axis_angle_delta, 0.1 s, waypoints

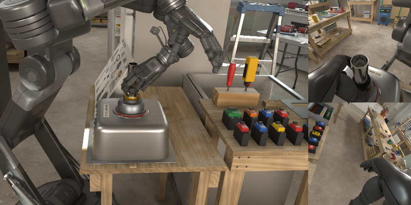R 554 -240 403, -1 0 -100, 100 0 -1, 96, tips 15 -12 123, 21 106 124, 4 106 125, -13 107 122, -28 104 102. L 318 -30 223, -49 20 -85, 35 94 1, 58, tips 15 -10 125, 23 -84 126, 6 -83 126, -10 -40 66, -21 -39 59. Base. Camera 675 -995 623, -25 88 -41, 95 30 7

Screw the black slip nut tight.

right position: 0.0 0.0 0.0; rotation: -0.06 -1.00 -0.02 0.2
left position: 0.0 0.1 0.0; rotation: -0.02 -0.01 1.00 15.9; gripper: 5.8; thumb: 0.0 0.0 0.0; index: 0.1 -0.1 0.0; middle: 0.0 -0.1 0.0; ring: 0.0 0.0 0.0; little: 0.0 0.0 0.0
base: 0.0 0.0 0.0
